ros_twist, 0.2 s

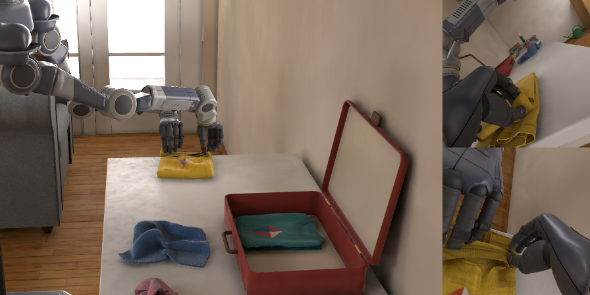R 598 185 40, 0 0 -100, 27 96 0, 6, tips 15 36 124, 21 57 126, 4 57 125, -13 57 122, -27 59 109. L 472 181 41, 2 -58 -82, -2 82 -58, 7, tips 15 -36 124, 21 -57 125, 4 -57 125, -13 -57 121, -28 -59 109. Base. Camera 420 -1970 858, 10 93 -35, 99 -10 2

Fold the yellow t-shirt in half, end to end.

right_twist: {linear: {x: 0.000, y: 0.000, z: 0.000}, angular: {x: 0.00, y: 0.00, z: 0.00}}
right_gripper: {position: 0.013}
right_thumb: {thumb_x: -0.001, thumb_y: 0.008, thumb_z: -0.003}
right_index: {index_x: -0.003, index_y: 0.013, index_z: -0.001}
right_middle: {middle_x: 0.000, middle_y: 0.005, middle_z: 0.002}
right_ring: {ring_x: 0.000, ring_y: 0.011, ring_z: 0.000}
right_little: {little_x: 0.000, little_y: 0.005, little_z: 0.000}
left_twist: {linear: {x: 0.000, y: 0.000, z: 0.000}, angular: {x: 0.00, y: 0.00, z: 0.00}}
left_gripper: {position: 0.014}
left_thumb: {thumb_x: 0.000, thumb_y: 0.000, thumb_z: 0.000}
left_index: {index_x: 0.001, index_y: -0.009, index_z: 0.000}
left_middle: {middle_x: 0.000, middle_y: -0.008, middle_z: 0.000}
left_ring: {ring_x: -0.001, ring_y: -0.006, ring_z: 0.002}
left_little: {little_x: 0.000, little_y: -0.008, little_z: 0.000}
cmd_vel: {linear: {x: 0.000, y: 0.000}, angular: {z: 0.00}}
